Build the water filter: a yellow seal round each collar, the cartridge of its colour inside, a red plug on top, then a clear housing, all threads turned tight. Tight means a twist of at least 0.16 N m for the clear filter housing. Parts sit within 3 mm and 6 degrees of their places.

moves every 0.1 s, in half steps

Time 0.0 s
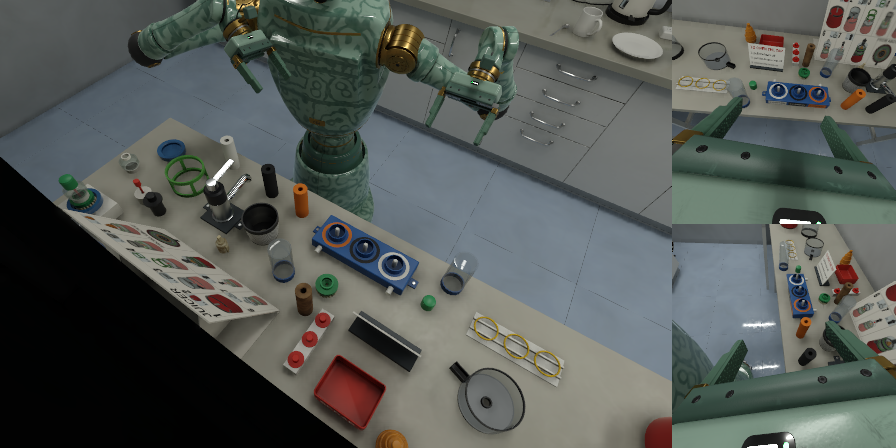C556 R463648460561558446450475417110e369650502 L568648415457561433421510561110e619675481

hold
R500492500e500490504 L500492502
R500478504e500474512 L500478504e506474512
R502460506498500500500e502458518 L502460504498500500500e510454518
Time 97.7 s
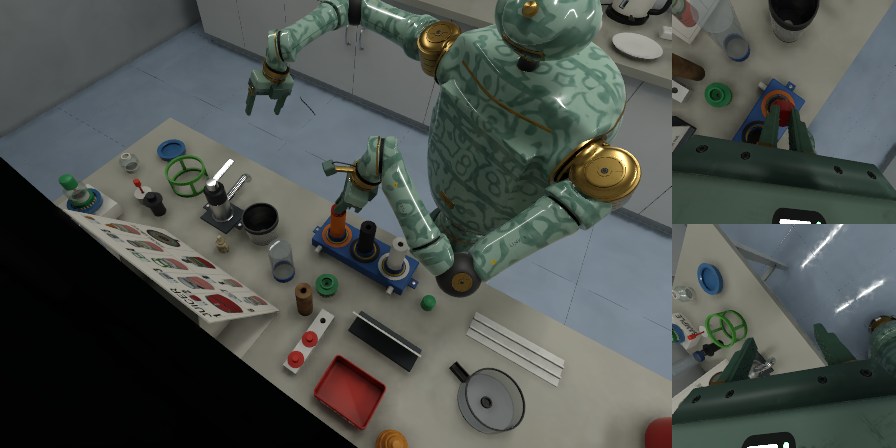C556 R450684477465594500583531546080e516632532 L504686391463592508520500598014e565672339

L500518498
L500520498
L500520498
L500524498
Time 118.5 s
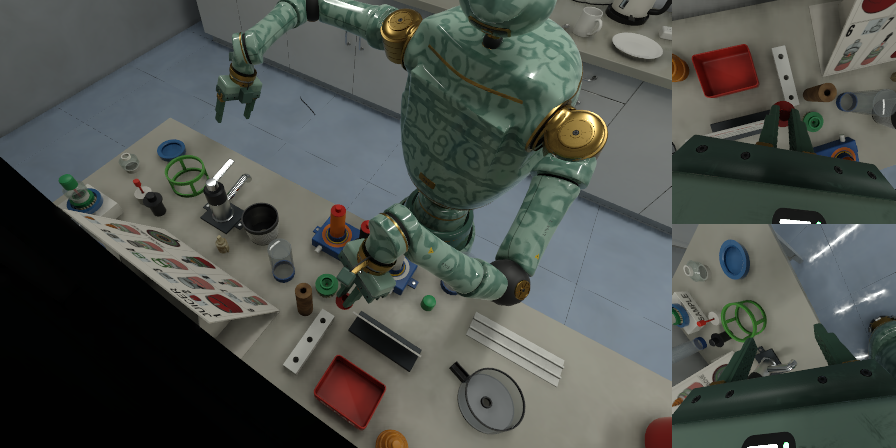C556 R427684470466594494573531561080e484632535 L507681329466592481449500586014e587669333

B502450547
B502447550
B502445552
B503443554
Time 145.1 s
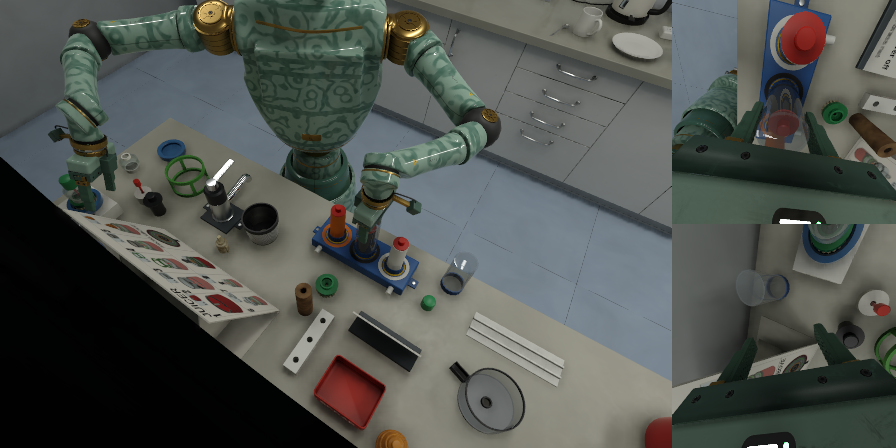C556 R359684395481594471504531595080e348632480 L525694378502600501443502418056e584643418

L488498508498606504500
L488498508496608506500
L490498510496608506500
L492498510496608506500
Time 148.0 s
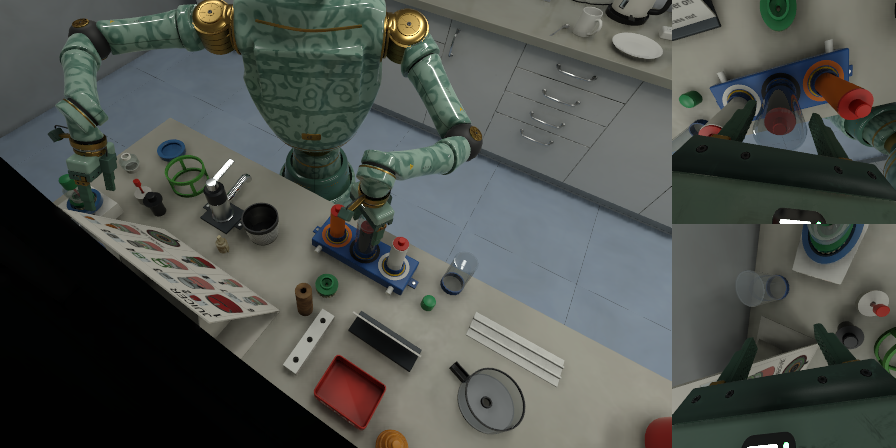C556 R359684396481594471504531595080e348632480 L522694380500600500443500582074e579657420

L500498500502394500500
L500498500502394500500e510480496
L500500502502394500500
L500500502502394500500
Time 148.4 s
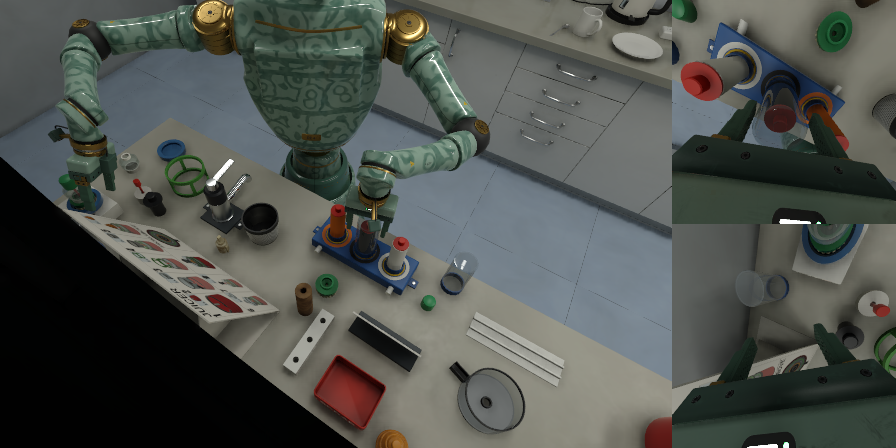C556 R359684395481594471504531595080e348632480 L522694379500600500404500527074e581652419

L500498500502392500500
L498498502504394502500
L498498502504394502500
L500498502502394500500
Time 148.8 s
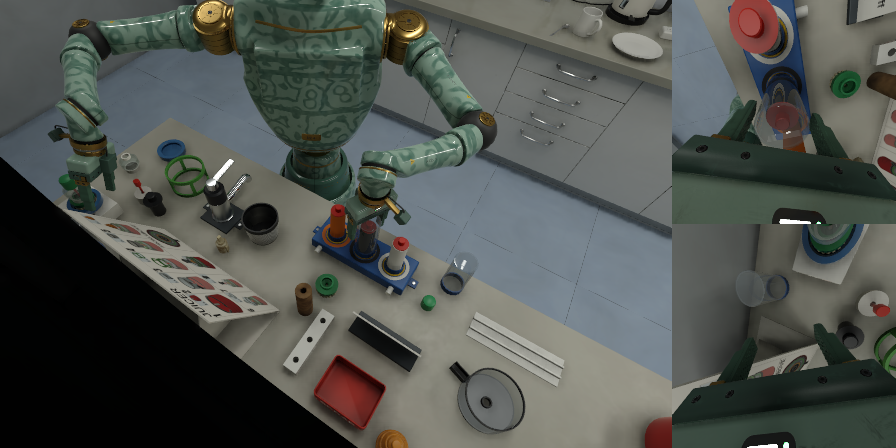C556 R359684395481594471504531595080e348632480 L522694380500600500413500450074e583646419

L500498500502394498500
L500498500504394500500e502482498
L500498502504394500500
L500500502502392500500
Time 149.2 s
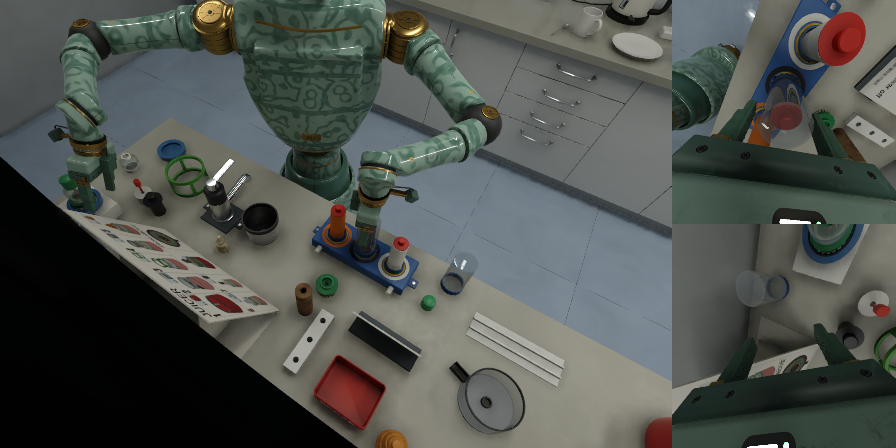C556 R359684395481594471504531595080e348632480 L522694380500600500484500401074e584641418

L498500502502392500500
L498498500502394500500
L500498500504394500500
L500498502504394500500
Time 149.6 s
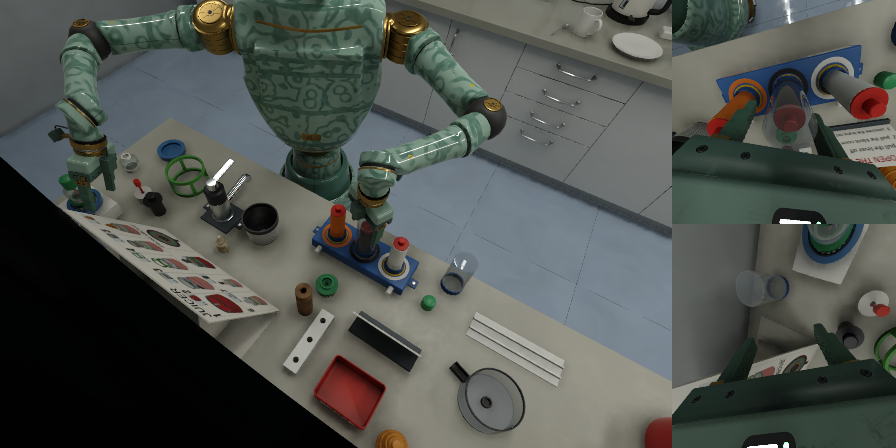C556 R359684395481594471504531595080e348632480 L522694379500600500560500420074e584636417

L500498502502394500500
L498498502502400500500
L500500500502436500500
L500500500
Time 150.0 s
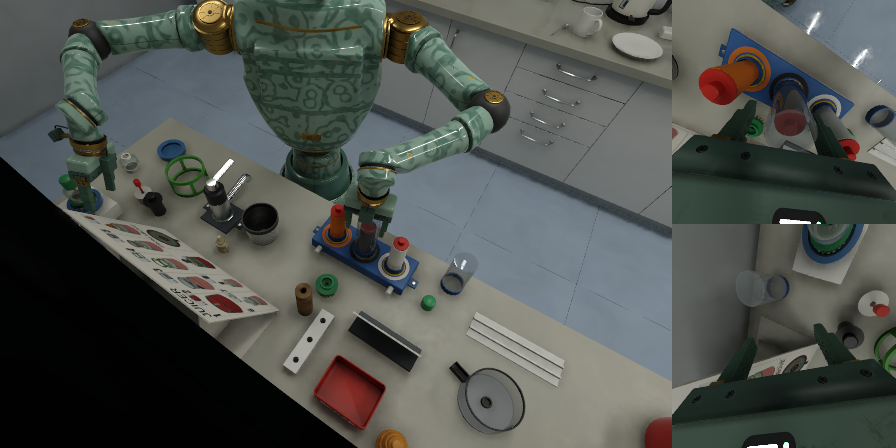C556 R359684395481594471504531595080e348632480 L522694380500600500596500471074e584631417

hold
hold
L500498502500500500474
hold
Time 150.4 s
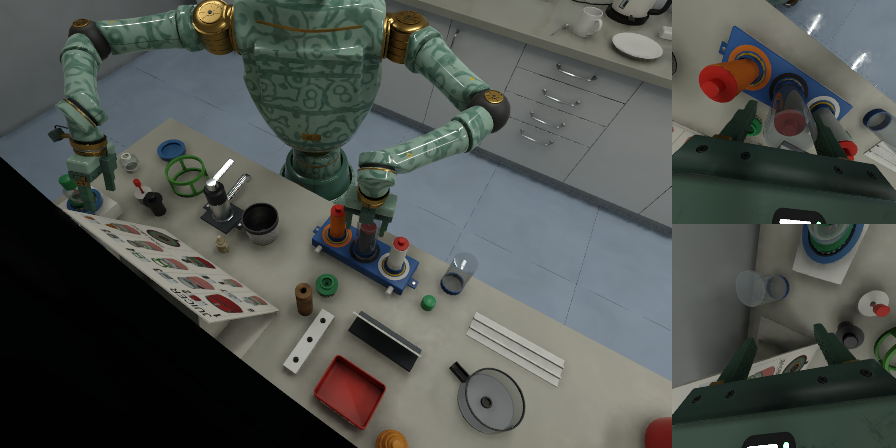C556 R359684395481594471504531595080e348632480 L522694380500600500597500475072e584631417

hold
L486498506500502504500
hold
hold
hold
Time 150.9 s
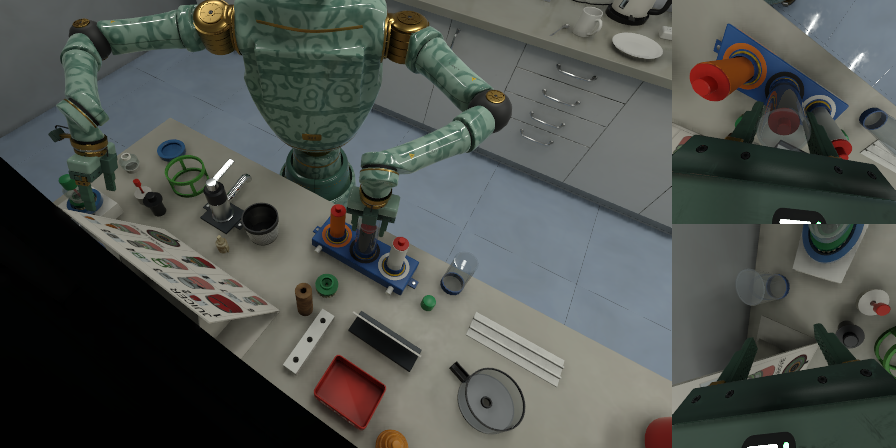C556 R359684395481594471504531595080e348632480 L524694379502600500597498475056e584631417

L488498506500544504500
L490498506498586504500
L490498506498604504500
L488498506498606504500
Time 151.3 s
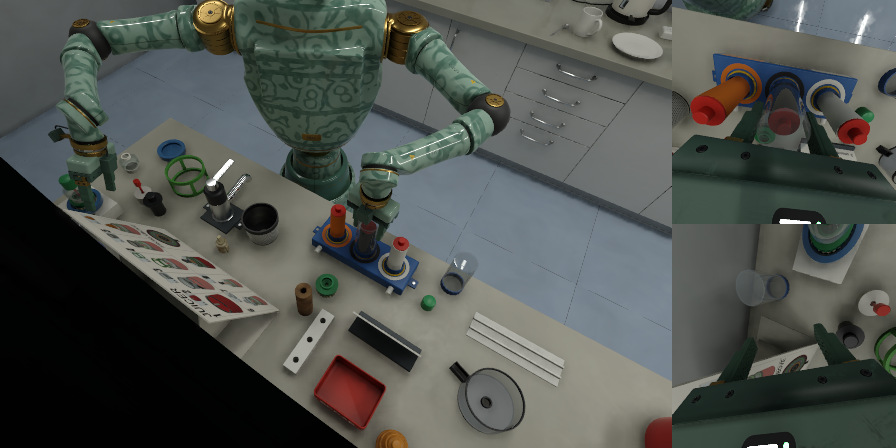C556 R359684395481594471504531595080e348632480 L524694379502600500574499433056e584634417

L488498506498606504500e500534504
L488498506498606504500
L488498506498606504500
L488498506498606504500
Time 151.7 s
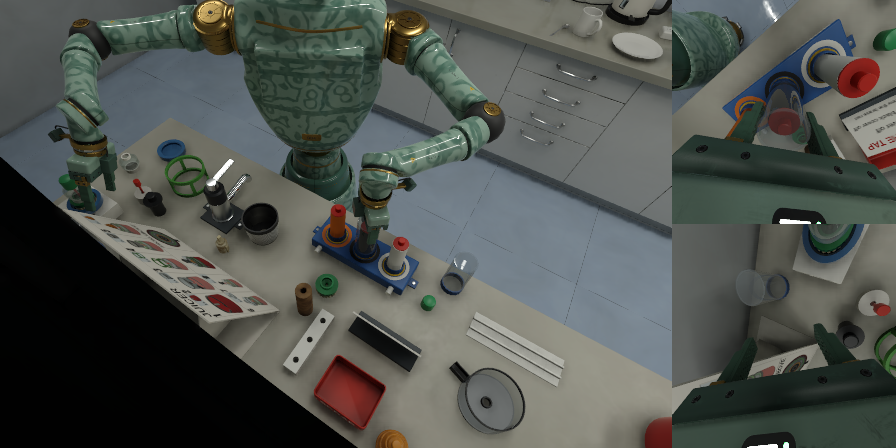C556 R359684395481594471504531595080e348632480 L524694379502600501515500401056e584640418

L490498506498606504500
L490498506496606506500
L490498508496606506500
L490498508496606504500
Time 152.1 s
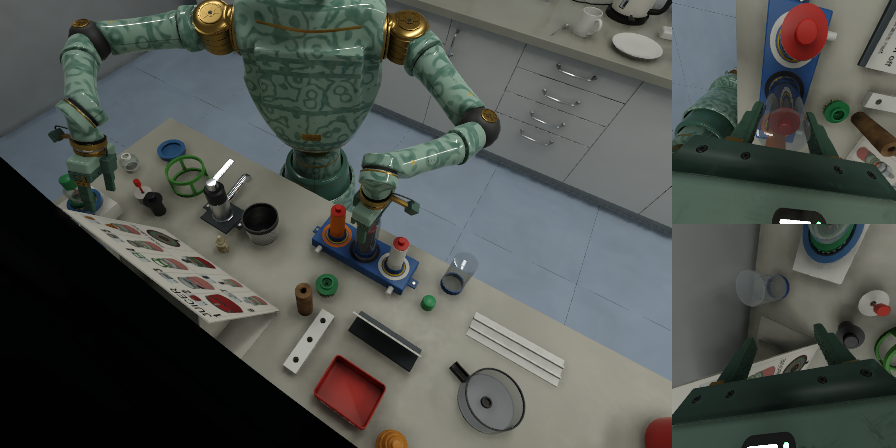C556 R359684395481594471504531595080e348632480 L524694379502600501435502424056e583644418

L490498508496606504500
L490498508496606506500
L492498508496606506500
L492498508496606506500
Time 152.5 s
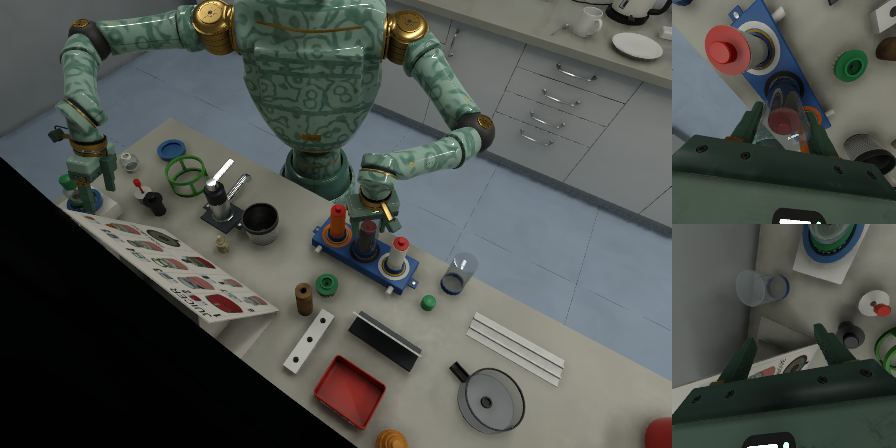C556 R359684395481594471504531595080e348632480 L524694379503600501400503491056e582648419

L492498508496606506500e496538510
L494498508496602506500
L494498508498580506500
L494498508498556506500
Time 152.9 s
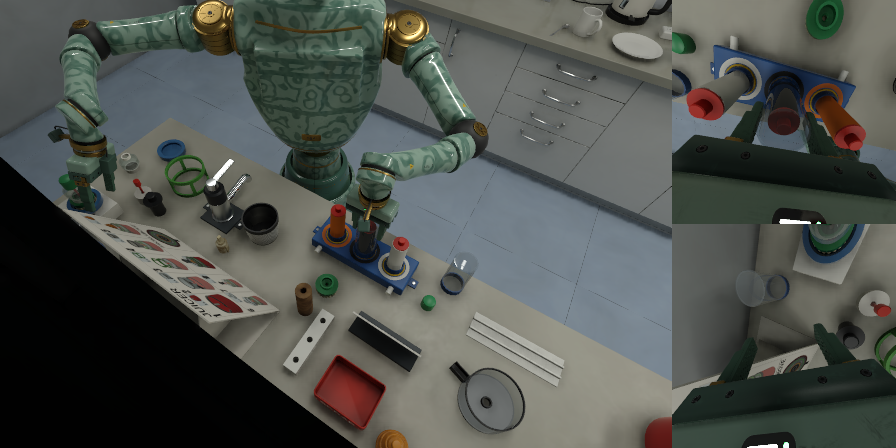C556 R359684395481594471504531595080e348632480 L523694379503600500417502556056e580653420

L494498508498544506500
L494498508500542506500
L494498508500540506500
L496500508500542506500
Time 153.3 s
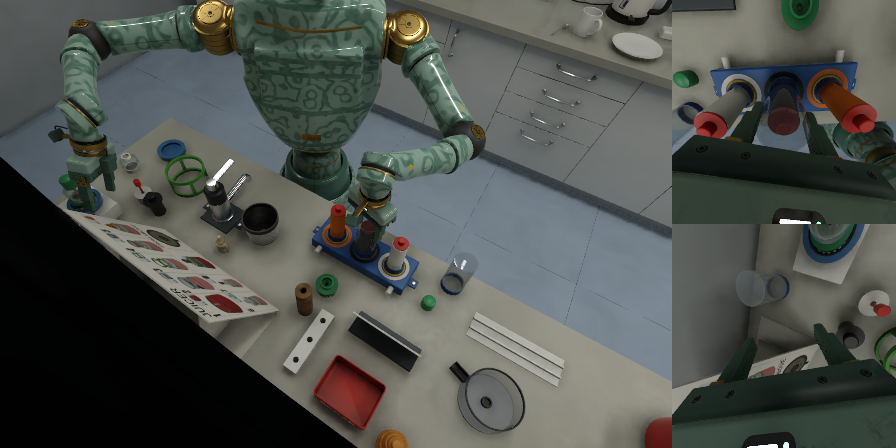C556 R359684395481594471504531595080e348632480 L523694379503600500438502578056e580656420

L496500508500542506500
L496500508500540506500
L496500508500532504500
L496500508500522504500
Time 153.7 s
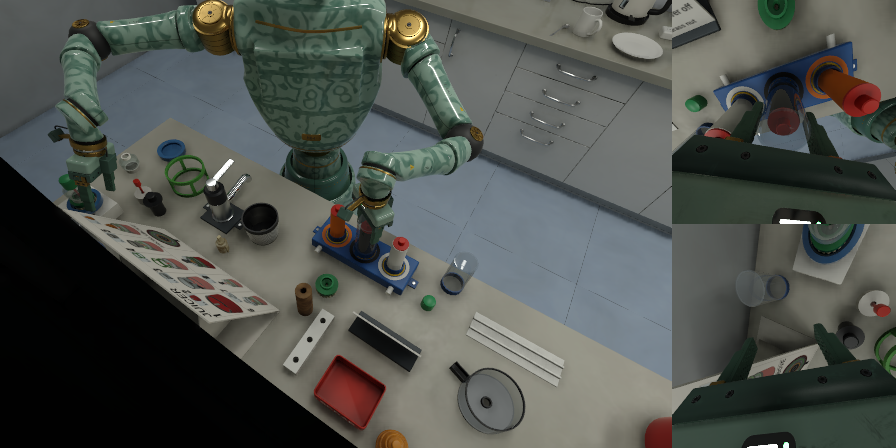C556 R359684395481594471504531595080e348632480 L523694379502600499459501591056e579657421

L500498502500500500500
hold
hold
hold
hold
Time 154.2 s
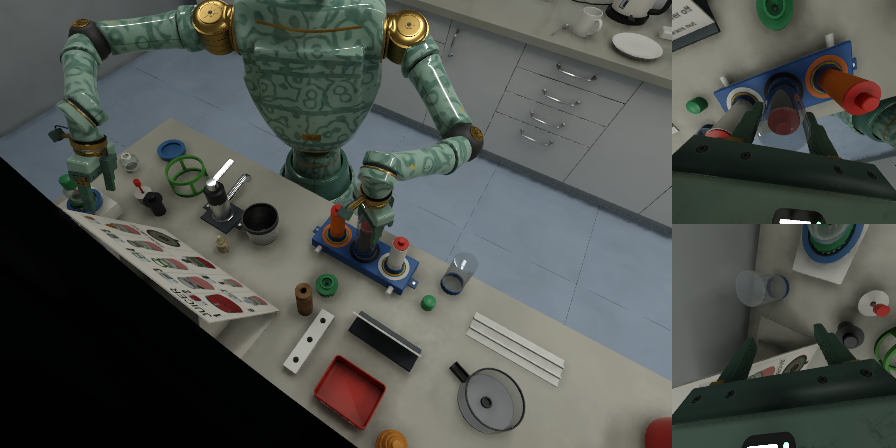C556 R359684395481594471504531595080e348632480 L523694379501600499459501591056e579658421

L500498502500498498516
hold
hold
hold
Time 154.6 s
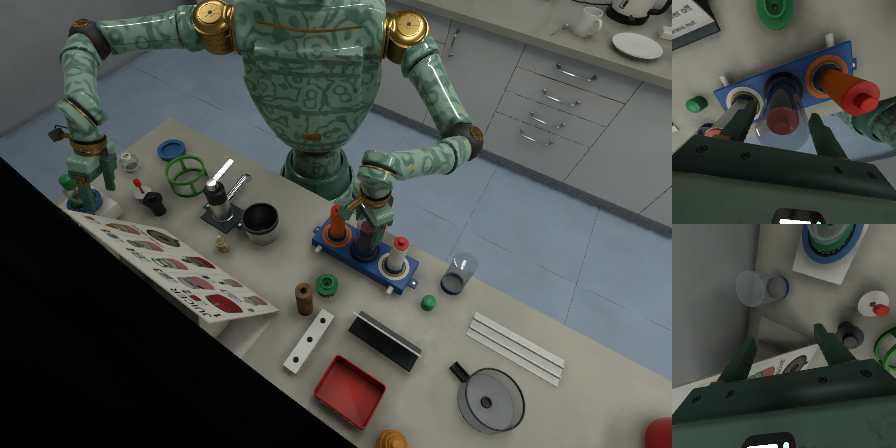C556 R359684396481594471504531595080e348632480 L523694379502600499458502591072e579657421

L500470502
L500442502
L506434500500496500500
L520438495500492500500
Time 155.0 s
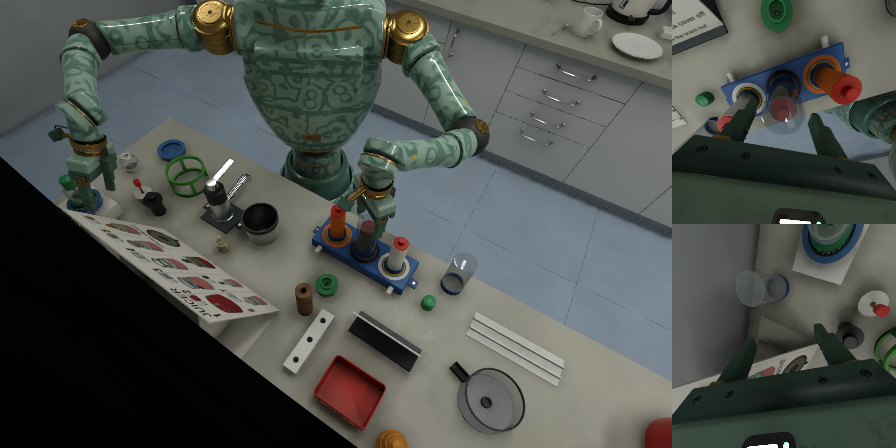C556 R359684396481594471504531595080e348632480 L523685379502600499457502590072e581650418

L550448485500484500500
L581454474500474500504
L597466469498468502500
L601478465498466502508
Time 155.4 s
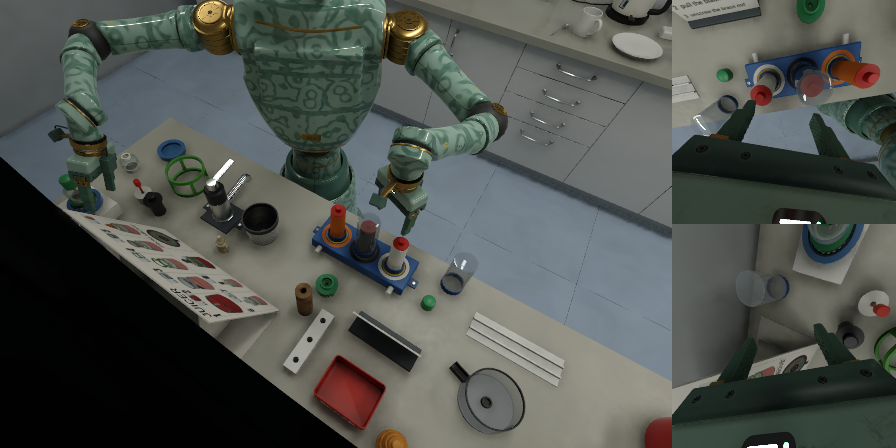C556 R359684395481594471504531595080e348632480 L538675374501600498442502582076e589642422

L601500461500464500500
L599518459500464500500
L599532459500464500500e517524520
L597536463500464500500
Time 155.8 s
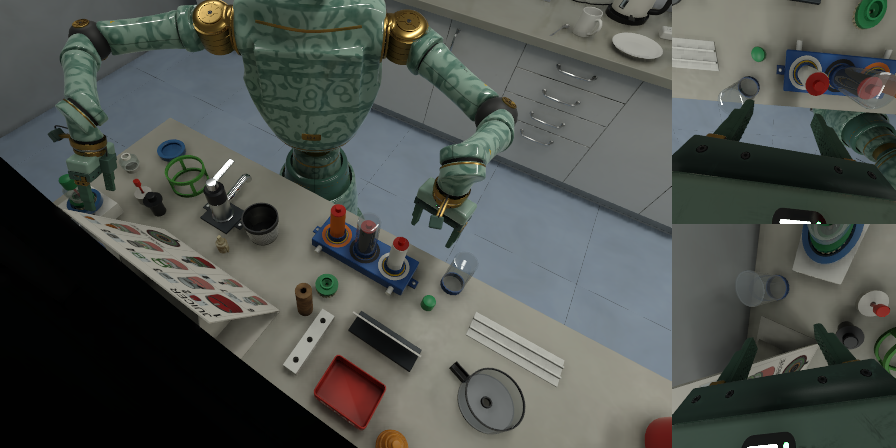C556 R359684395481594471504531595080e348632480 L560678366501600499423501563080e595643426

L589534468502468500500
L579530470502472500500
L561524476500476500500
L546520485500482500500
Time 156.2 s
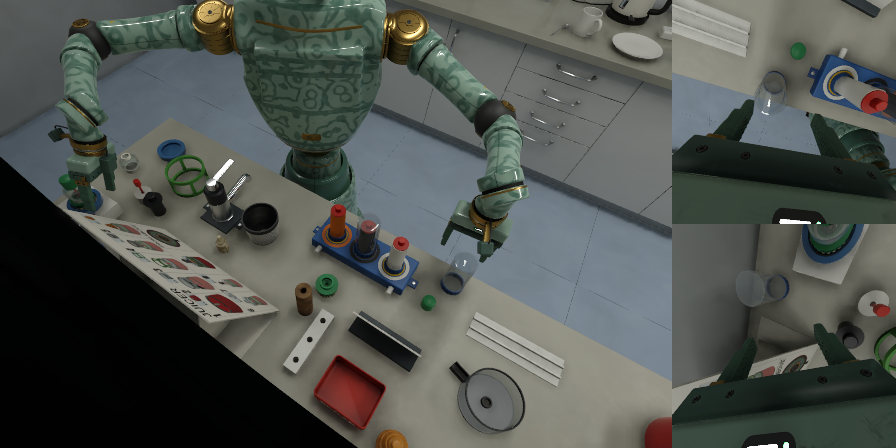C556 R359684395481594471504531595080e348632480 L576684360500600501412500547080e596646428

L524512493500490500500
hold
hold
hold
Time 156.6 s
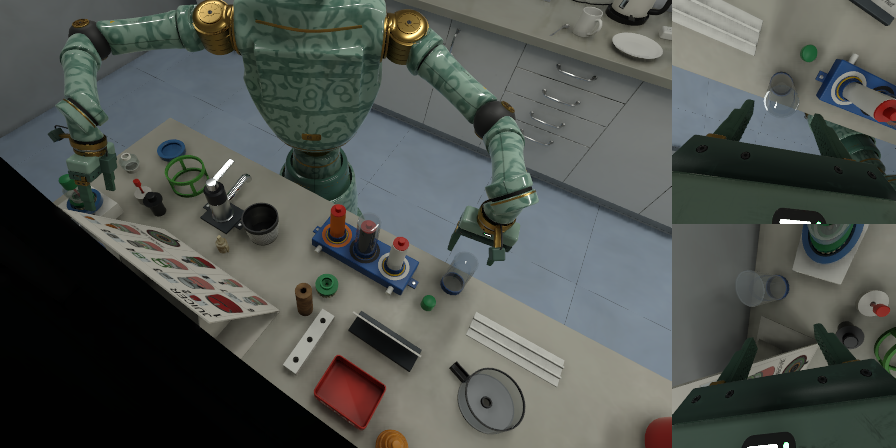C556 R359684395481594471504531595080e348632480 L580686359500600501409500541080e596646428

hold
L502520500
L504540498498502500500
L504550498
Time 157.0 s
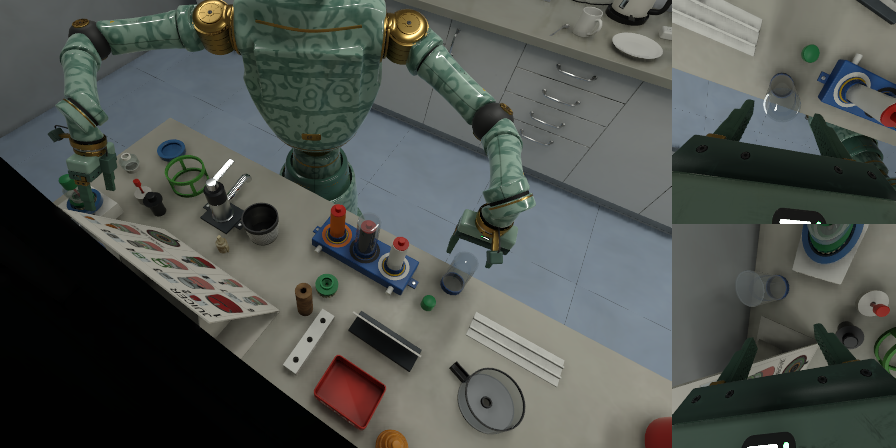C556 R359684395481594471504531595080e348632480 L580690359500600501409500542080e595648428

L504550500
L502546500
L500540500
L500532500
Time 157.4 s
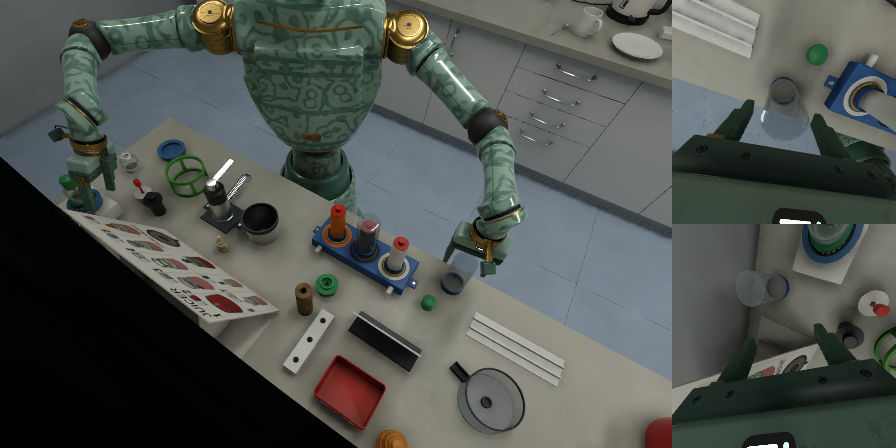C556 R359684395481594471504531595080e348632480 L581700358500600500409500542080e594653429

L500524500
L500512502
hold
hold
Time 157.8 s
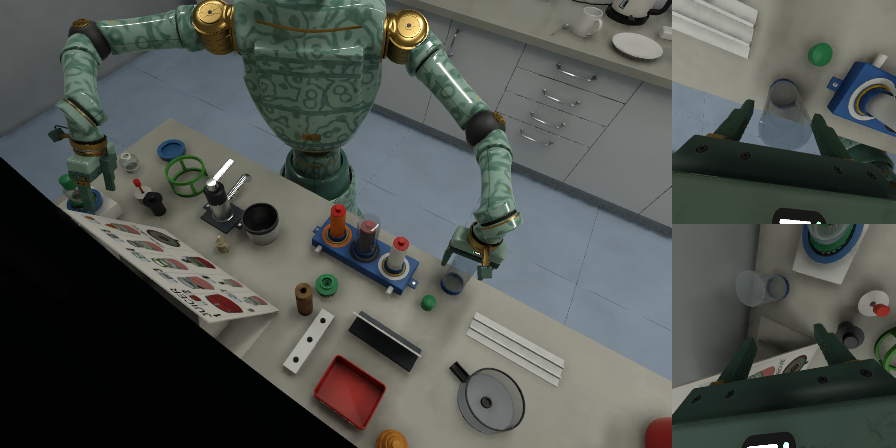C556 R359684395481594471504531595080e348632480 L581704358500600500409500542080e594655430

hold
L500500500500500500468
hold
L500498500
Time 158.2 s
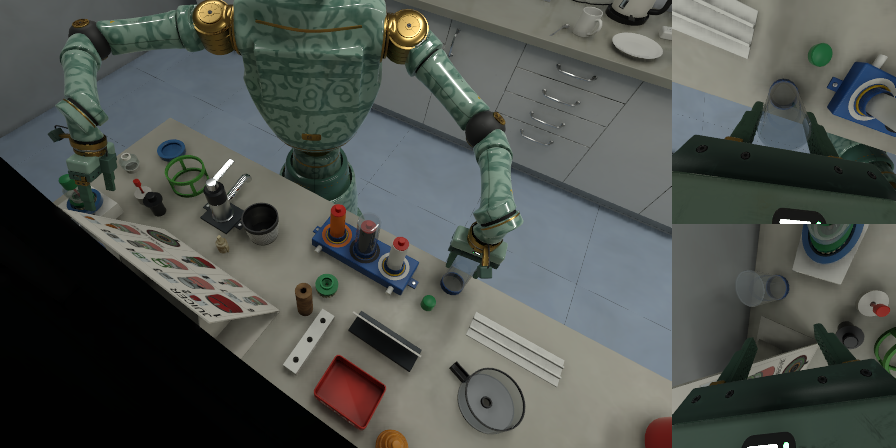C556 R359684395481594471504531595080e348632480 L581704358500600500409500542056e594655430

hold
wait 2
L500470502498496500500
L496442502498490500500
L486418502500478500500
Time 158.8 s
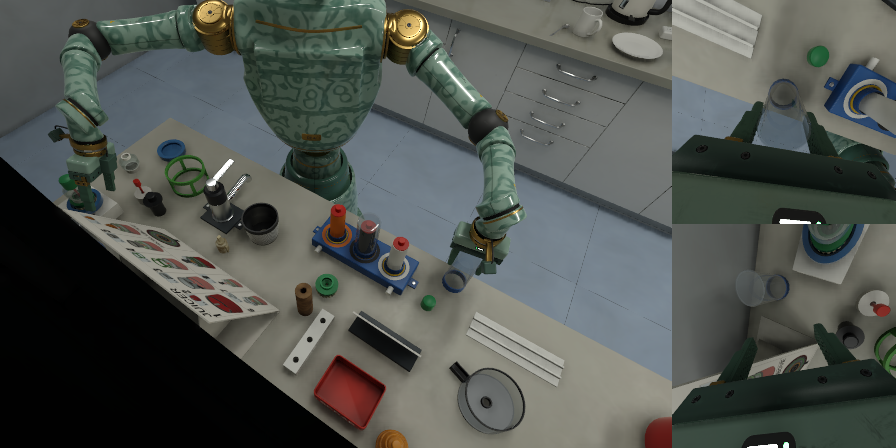C556 R359684395481594471504531595080e348632480 L580698358500600499408501539057e595652430

L474406501502470500500
L464398501502464500500
L456398505502462502500
L448402511502462502500
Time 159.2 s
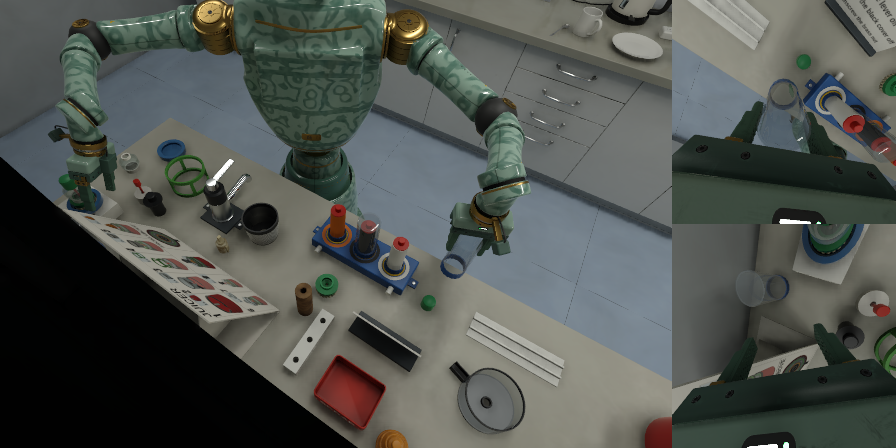C556 R359684395481594471504531595080e348632480 L573677358501600499401501515057e595641426

L440412516502464500500
L425428522502464500500
L413444526502466502500
L411460528502468502500
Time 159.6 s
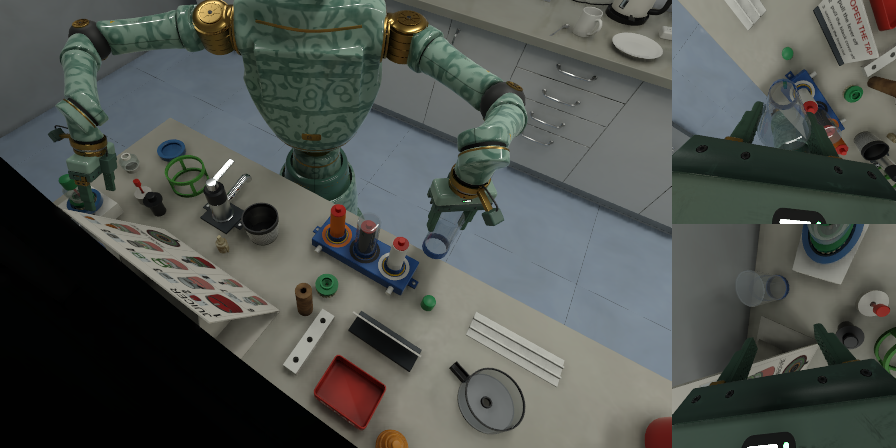C556 R359684395481594471504531595080e348632480 L558662362501600499401501488057e593629423

L419474526502472502500
L433486522502476502500
L450494515502482502500
L474498509
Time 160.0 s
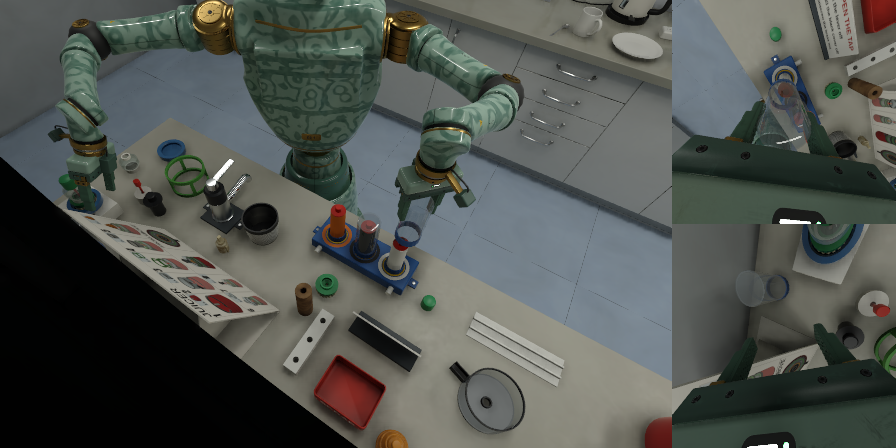C556 R359684395481594471504531595080e348632480 L544658367500600500405500470057e589624420

L492498504502498500500
hold
hold
hold
L504506500
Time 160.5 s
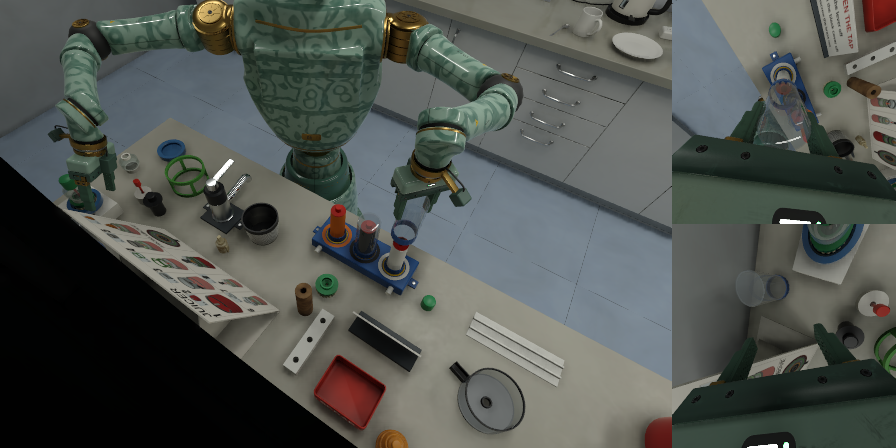C556 R359684395481594471504531595080e348632480 L543658367501600500405501469057e588623419

L508516500
L508530500
L504544502
L500556502
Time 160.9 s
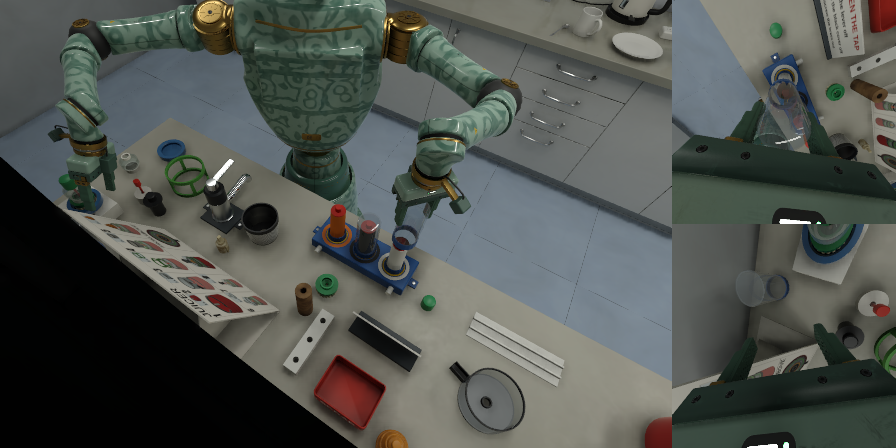C556 R359684395481594471504531595080e348632480 L544664367500600501405501469057e589628420

L500564500
L500566500498498500500
L500564500
L502554500
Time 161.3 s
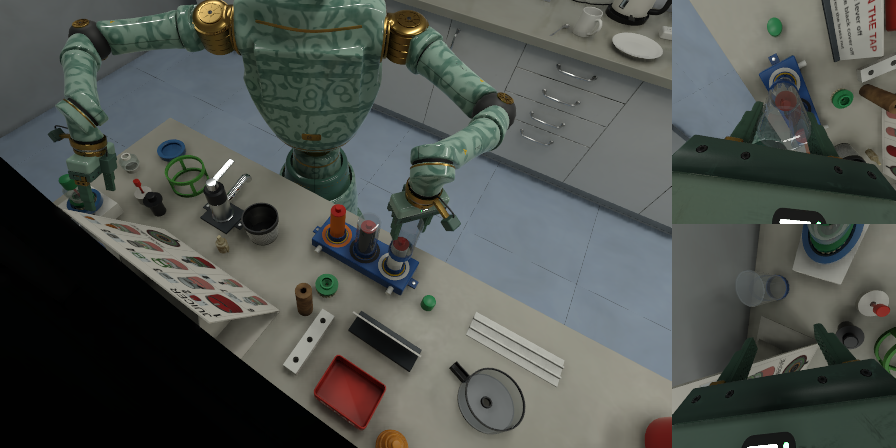C556 R359684395481594471504531595080e348632480 L544678367501600500405500469057e590637421

L502544502
L500530502
L500520502
L500508500
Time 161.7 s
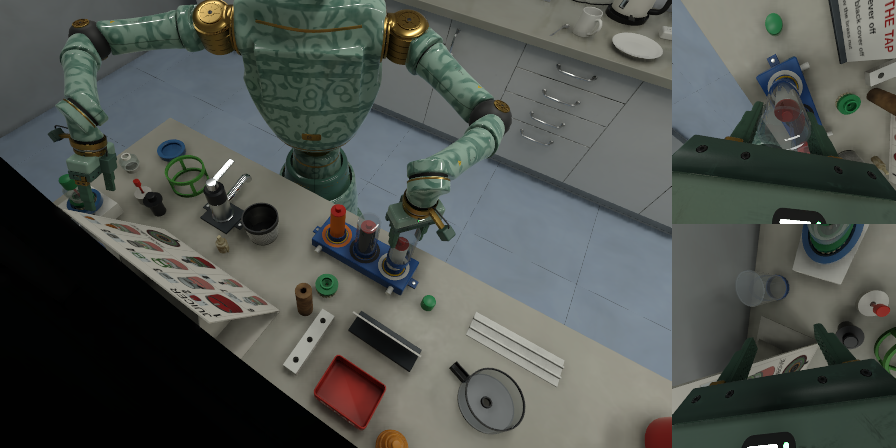C556 R359684395481594471504531595080e348632480 L544686367501600500405500469057e590641422

hold
hold
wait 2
L498500502
L496504502
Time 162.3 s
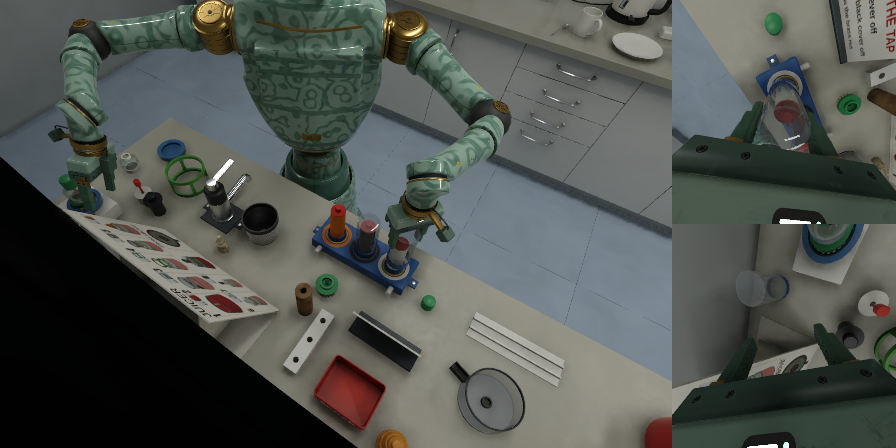C556 R359684395481594471504531595080e348632480 L543687367501600500405500469057e590642422

L494508500
L496508500
L498508500
L500508502
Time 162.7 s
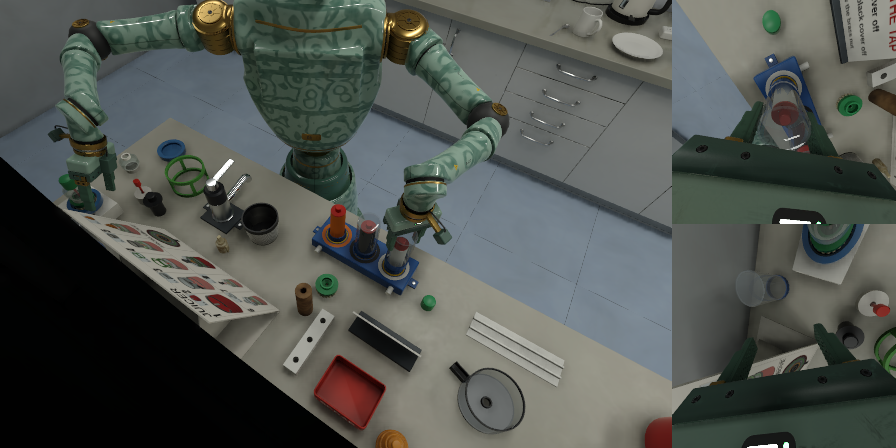C556 R359684395481594471504531595080e348632480 L543689367501600500405500469057e589643422

L500510502
L502510502
L500510500
L500510500
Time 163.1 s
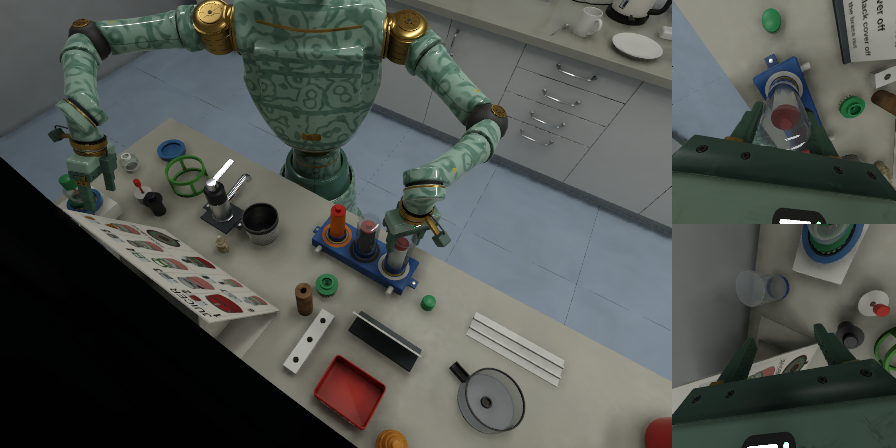C556 R359684395481594471504531595080e348632480 L543691367501600500405501469057e589644422

L500510500
L500510502
L502510502
L500498500500500504500
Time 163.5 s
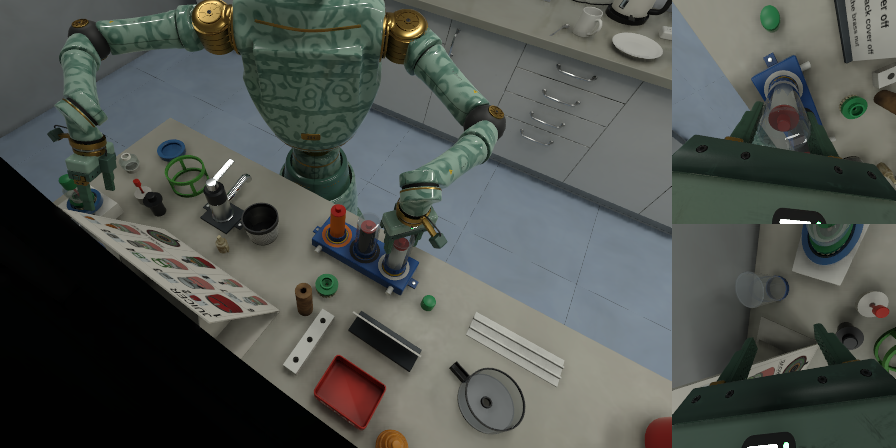C556 R359684396481594471504531595080e348632480 L542693367502600500405502469057e589645422

hold
hold
hold
hold
hold
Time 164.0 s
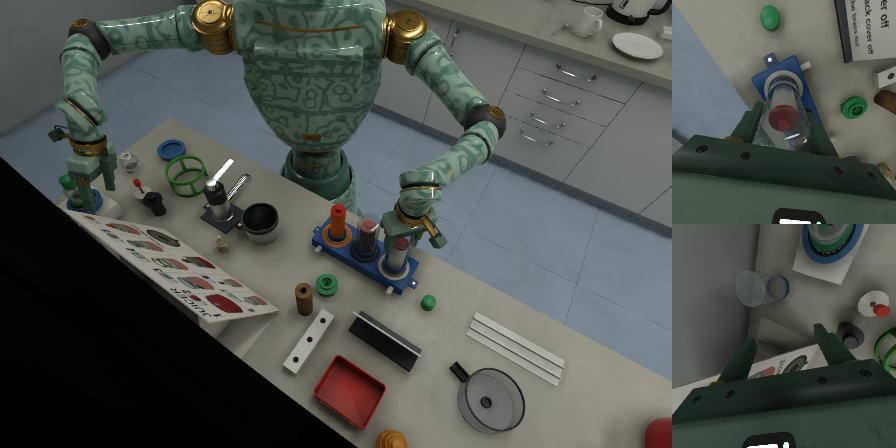C556 R359684395481594471504531595080e348632480 L542693367502600500405502469056e589645422

L502498502498538504500
L502498502498574504500
L502500500498590504500
L502500500498592504500
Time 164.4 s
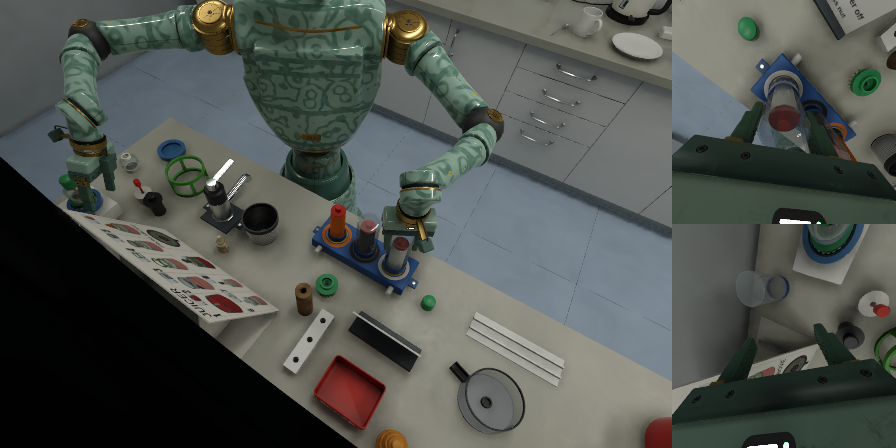C556 R359684395481594471504531595080e348632480 L542693367502600501401502512056e588647422

L502500500498594504500
L502500500496594504500
L502500500496592504500
L504500500498592504500
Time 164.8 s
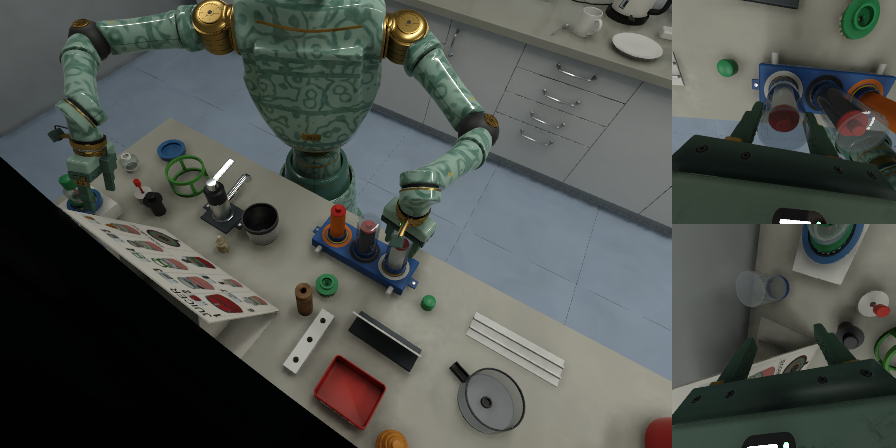C556 R359684395481594471504531595080e348632480 L542693367502600501431501572056e586651422

L504500500498592504500
L504500500498586504500
L504500500498554504500
L504500500498522502500
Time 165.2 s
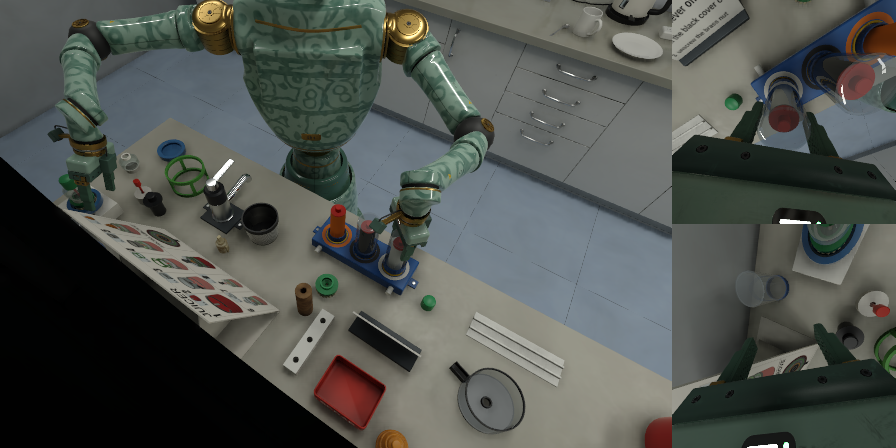C556 R359684396481594471504531595080e348632480 L542693367501600501480500598056e585654423

hold
hold
L502500500
L502500500498500502512
hold
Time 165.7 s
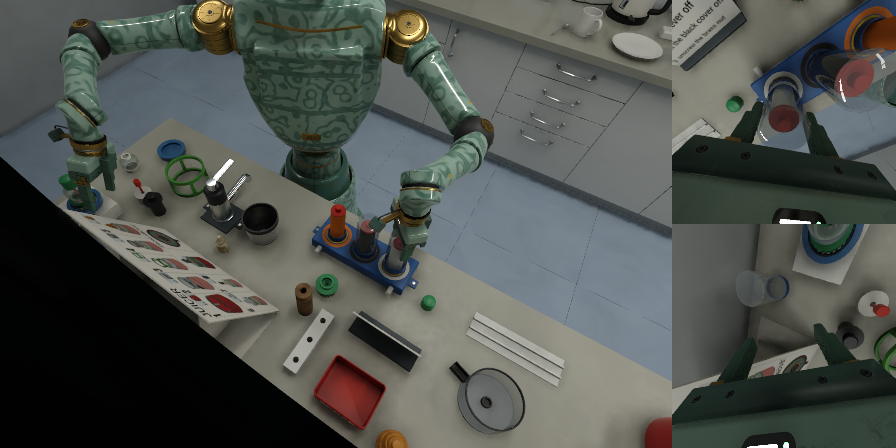C556 R359684395481594471504531595080e348632480 L542693367501600501482500598062e585654423

hold
hold
L498498502500492500500
L498498502502454500500
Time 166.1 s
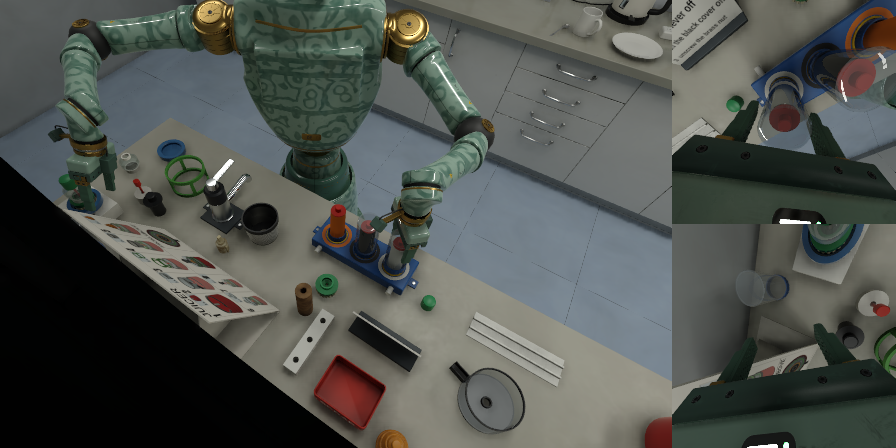C556 R359684395481594471504531595080e348632480 L542693367501600500480500598068e585654423

L498498502502414502500
L500498500502394502500
L500500500502392500500
L500498500504392500500
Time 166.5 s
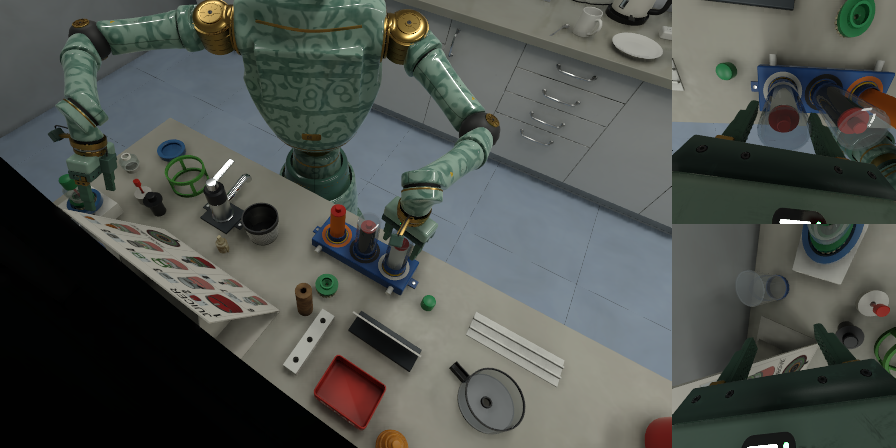C556 R359684395481594471504531595080e348632480 L542693367500600500421500561068e587650422

L500498502504390500500
L500498502502390500500
L500498500502392500500
L500498500502390500500
